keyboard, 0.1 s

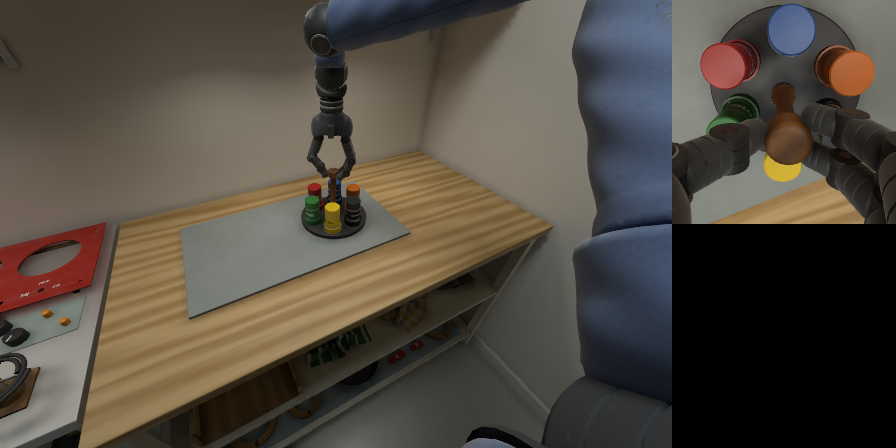R -12 388 708, 0 100 0, 100 0 -5, 22, tips 0 -22 176, 15 22 177, -15 22 178. Base. Camera 1433, 0 64 77, 100 0 0

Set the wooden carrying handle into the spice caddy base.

> d2 f1 w1 x15
